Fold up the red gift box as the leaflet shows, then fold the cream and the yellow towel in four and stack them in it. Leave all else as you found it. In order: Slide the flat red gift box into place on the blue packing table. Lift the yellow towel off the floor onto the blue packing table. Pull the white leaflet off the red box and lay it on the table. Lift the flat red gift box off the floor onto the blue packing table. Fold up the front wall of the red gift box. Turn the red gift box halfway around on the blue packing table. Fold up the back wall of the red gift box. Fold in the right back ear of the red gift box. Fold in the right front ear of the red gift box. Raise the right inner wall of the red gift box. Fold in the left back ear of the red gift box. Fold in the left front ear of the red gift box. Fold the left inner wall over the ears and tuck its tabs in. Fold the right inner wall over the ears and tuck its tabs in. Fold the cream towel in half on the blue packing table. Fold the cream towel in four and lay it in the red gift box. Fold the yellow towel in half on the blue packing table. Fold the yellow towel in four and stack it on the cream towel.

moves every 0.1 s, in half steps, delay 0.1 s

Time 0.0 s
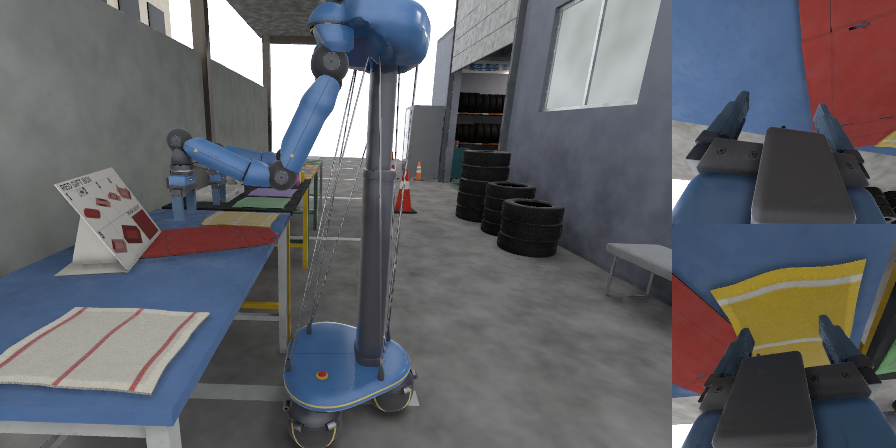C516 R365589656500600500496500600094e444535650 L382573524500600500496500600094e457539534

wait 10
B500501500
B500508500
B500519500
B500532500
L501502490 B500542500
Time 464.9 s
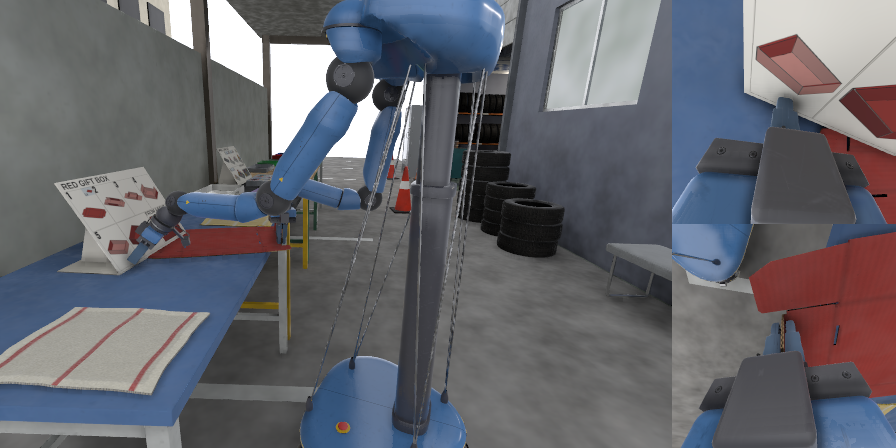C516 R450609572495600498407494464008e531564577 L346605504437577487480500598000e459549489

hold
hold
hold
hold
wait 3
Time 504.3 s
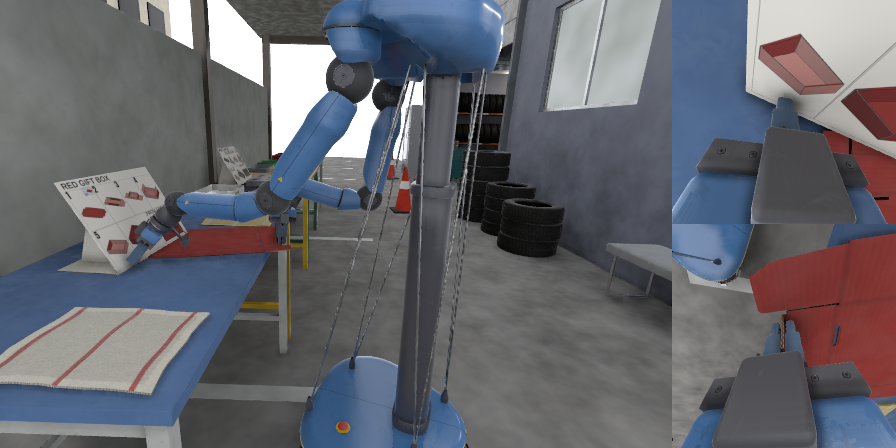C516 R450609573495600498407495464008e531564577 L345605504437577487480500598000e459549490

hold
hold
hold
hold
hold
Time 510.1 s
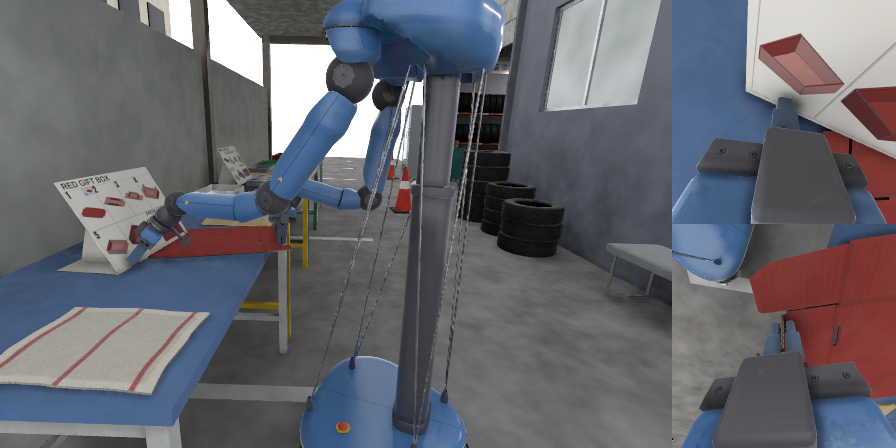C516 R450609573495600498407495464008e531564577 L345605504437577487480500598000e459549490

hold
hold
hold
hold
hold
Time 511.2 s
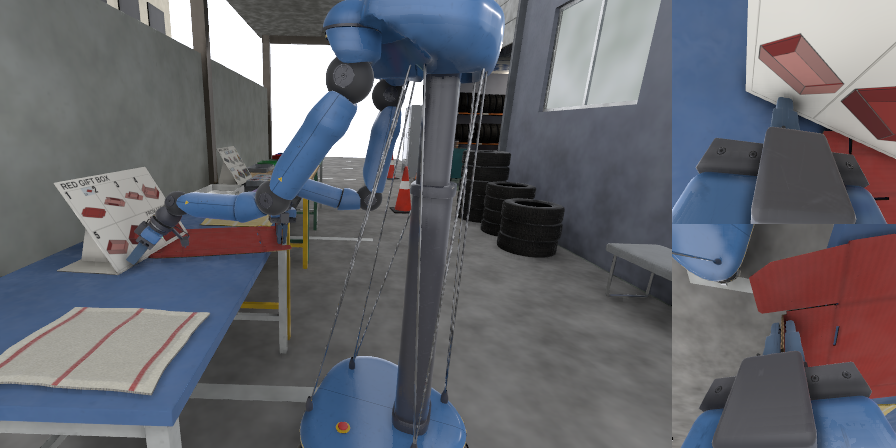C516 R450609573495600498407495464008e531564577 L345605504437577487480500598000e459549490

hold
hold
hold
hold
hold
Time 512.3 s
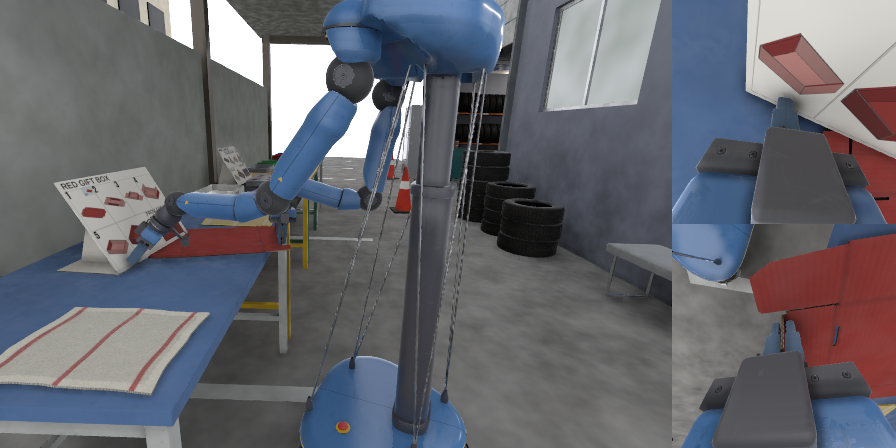C516 R450609573495600498407495464008e531564577 L345605504437577487480500598000e458549490

hold
hold
hold
hold
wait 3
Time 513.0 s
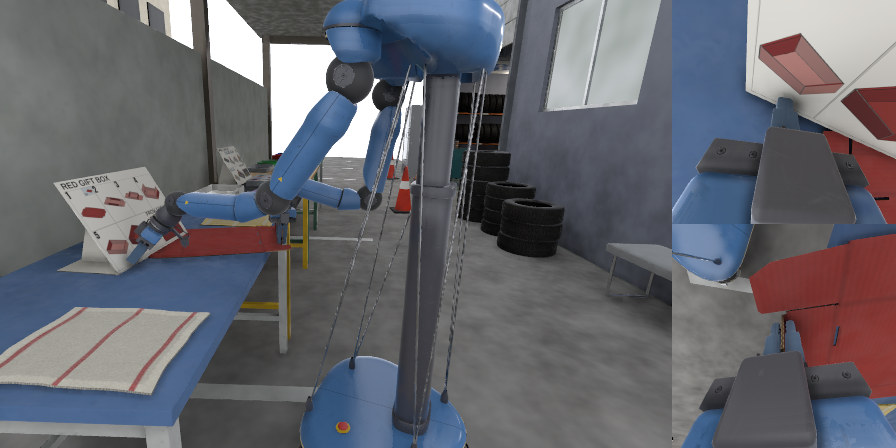C516 R450609573495600498407495464008e531564577 L345605504437577487480500598000e458549490

hold
hold
hold
hold
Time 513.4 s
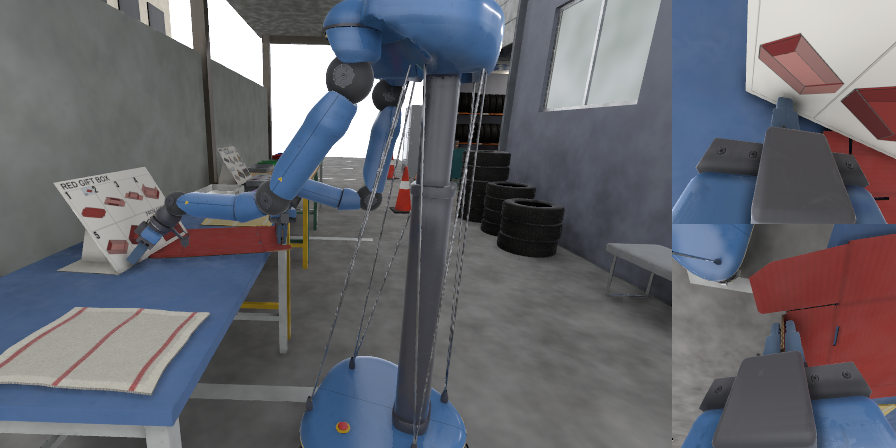C516 R450609573495600498407495464008e531564577 L345605504437577487480500598000e459549490

hold
hold
hold
hold
hold
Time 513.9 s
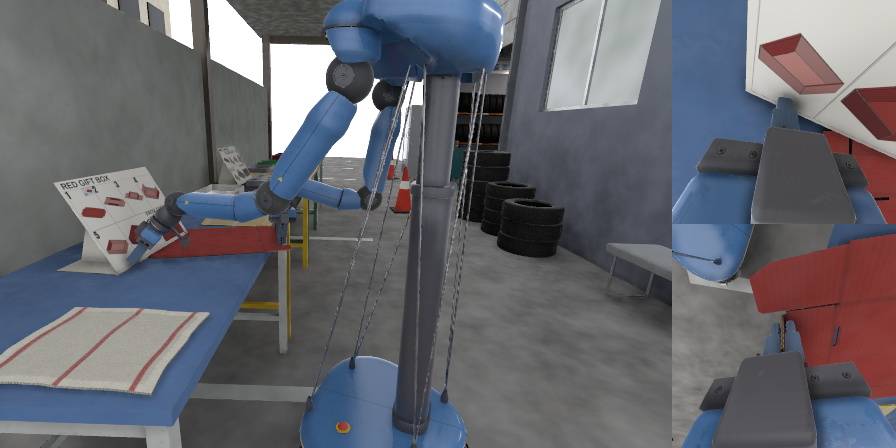C516 R450609573495600498407495464008e531564577 L345605504437577487480500598000e458549490

hold
hold
hold
hold
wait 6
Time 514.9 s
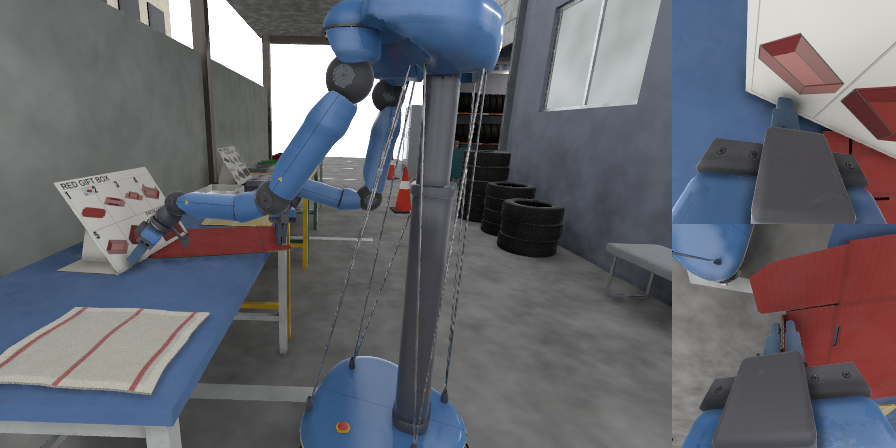C516 R450609573495600498407495464008e531564577 L345605504437577487480500598000e458549490

hold
hold
hold
hold
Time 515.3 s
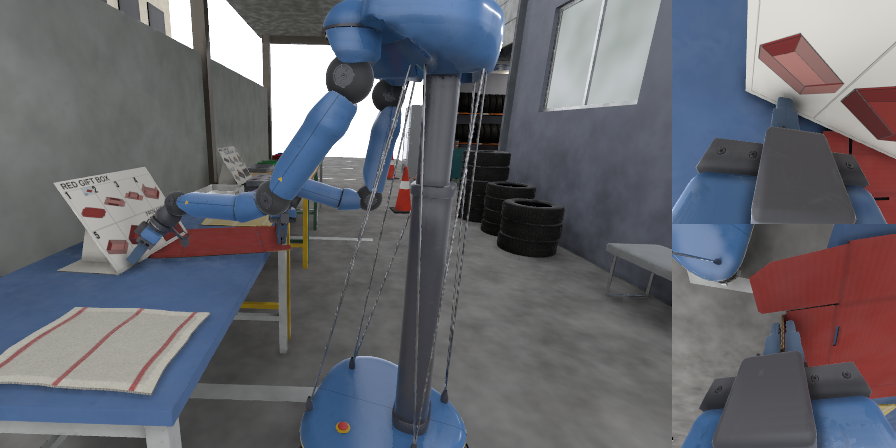C516 R450609573495600498407495464008e531564577 L345605504437577487480500598000e458549490

hold
hold
hold
hold
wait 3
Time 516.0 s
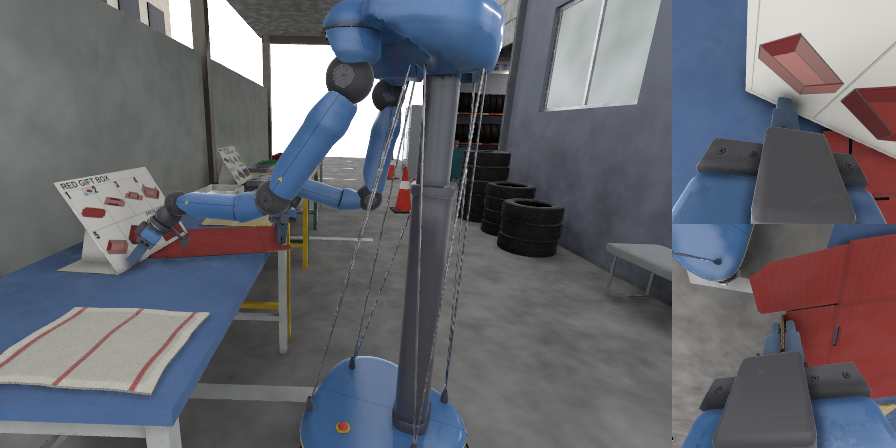C516 R450609573495600498407495464008e531564577 L345605504437577487480500598000e458549490

hold
hold
hold
hold
hold
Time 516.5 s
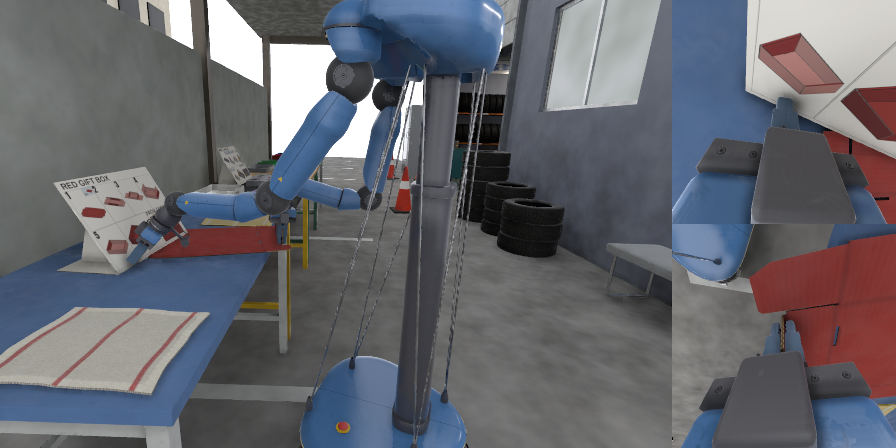C516 R450609573495600498407495464008e531564577 L345605504437577487480500598000e458549490

hold
hold
hold
hold
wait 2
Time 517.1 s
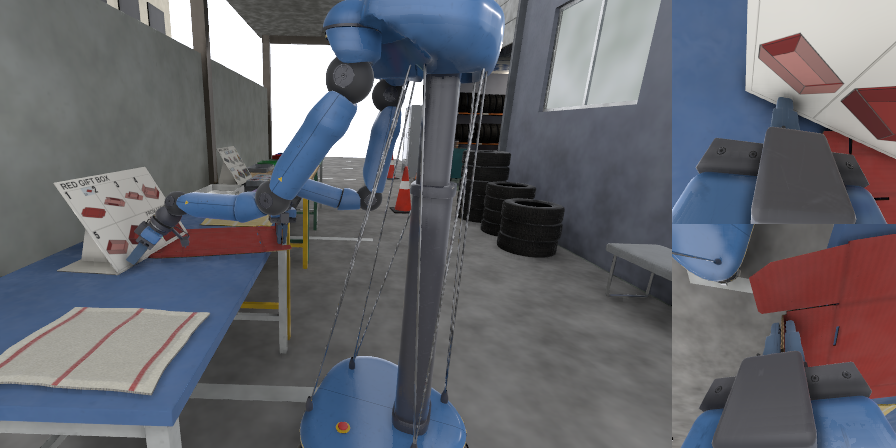C516 R450609573495600498407495464008e531564577 L345605504437577487480500598000e458549490

hold
hold
hold
hold
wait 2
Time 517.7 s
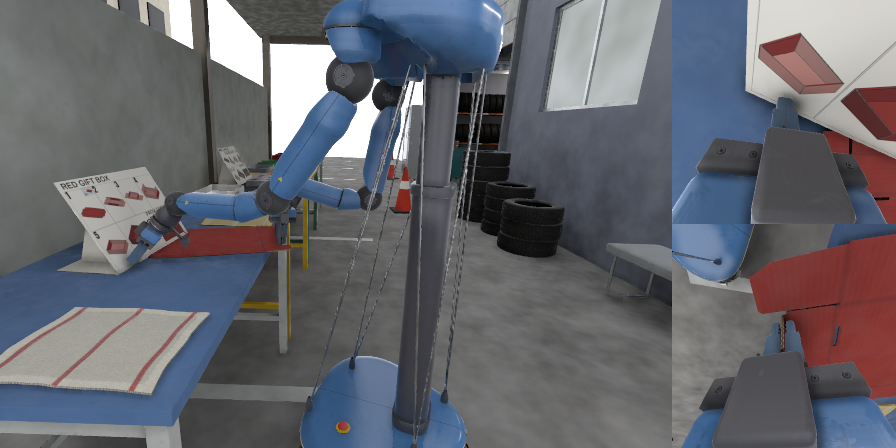C516 R450609573495600498407495464008e531564577 L345605504437577487480500598000e458549490

hold
hold
hold
hold
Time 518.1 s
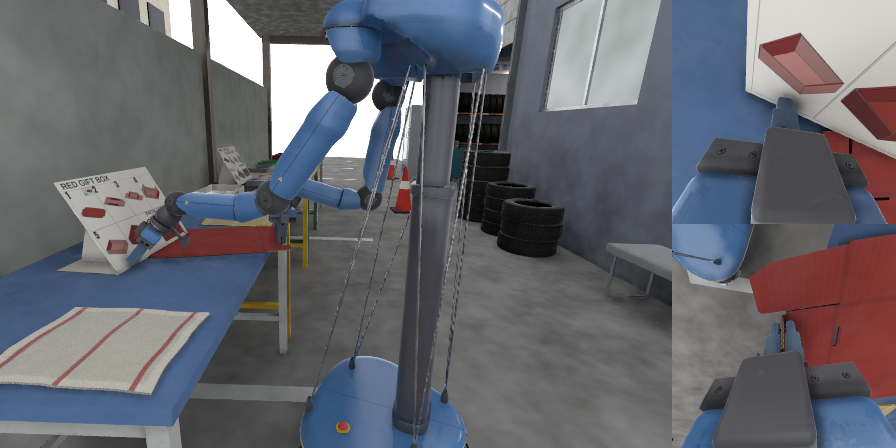C516 R450609573495600498407495464008e531564577 L345605504437577487480500598000e458549490

hold
hold
hold
hold
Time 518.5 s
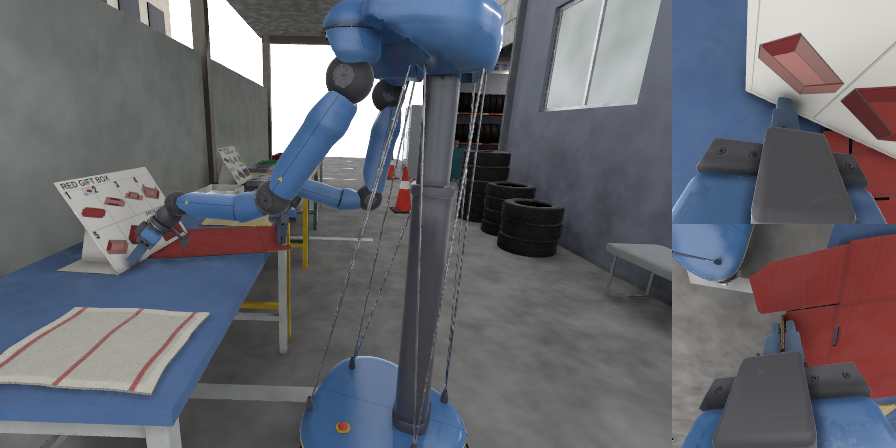C516 R450609573495600498407495464008e531564577 L345605504437577487480500598000e458549490

hold
hold
hold
hold
hold
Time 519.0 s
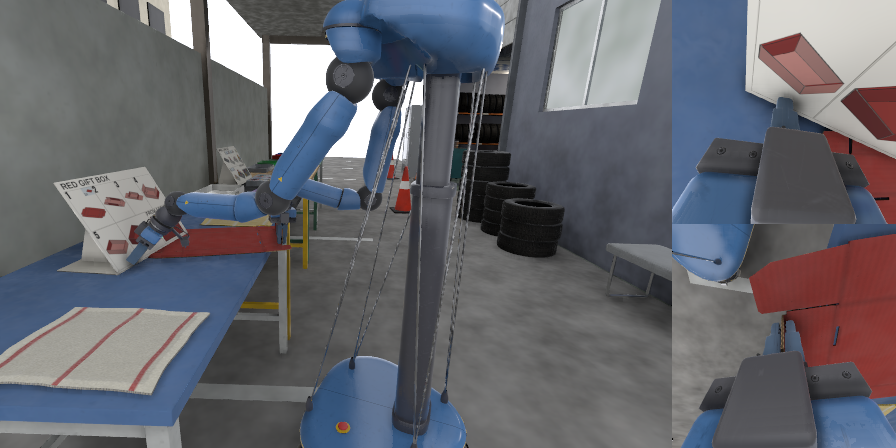C516 R450609573495600498407495464008e531564577 L345605504437577487480500598000e458549490

hold
hold
hold
hold
hold
